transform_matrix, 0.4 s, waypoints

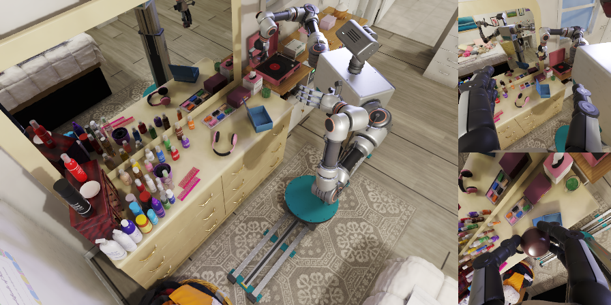R 304 -565 510, 18 -24 -95, -96 15 -22, 46, tips 0 -32 144, 23 13 147, 0 32 146, -23 29 147. L 328 123 805, 4 -97 -24, -98 1 -21, 126, tips 0 76 145, 23 -74 147, 0 -74 147, -23 -74 147. Base. Camera 925 877 1616, -16 -58 -80, -95 32 -4
right matrix: -0.192 -0.964 0.183 0.304 -0.960 0.146 -0.240 -0.565 0.205 -0.222 -0.953 0.510; gripper: 0.046; thumb: 0.000 -0.032 0.144; index: 0.023 0.013 0.147; middle: 0.000 0.032 0.146; ring: -0.023 0.029 0.147
left matrix: -0.201 -0.979 0.045 0.328 -0.249 0.007 -0.969 0.123 0.948 -0.206 -0.245 0.805; gripper: 0.126; thumb: 0.000 0.076 0.145; index: 0.023 -0.074 0.147; middle: 0.000 -0.074 0.147; ring: -0.023 -0.074 0.147
base: 0.000 0.000 0.000

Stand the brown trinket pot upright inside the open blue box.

right matrix: -0.192 -0.965 0.181 0.305 -0.959 0.146 -0.242 -0.563 0.207 -0.220 -0.953 0.511; gripper: 0.031; thumb: 0.000 -0.022 0.142; index: 0.023 0.011 0.146; middle: 0.000 0.025 0.145; ring: -0.023 0.020 0.145
left matrix: -0.201 -0.979 0.045 0.329 -0.247 0.006 -0.969 0.125 0.948 -0.206 -0.243 0.805
base: -0.054 -0.029 -0.089
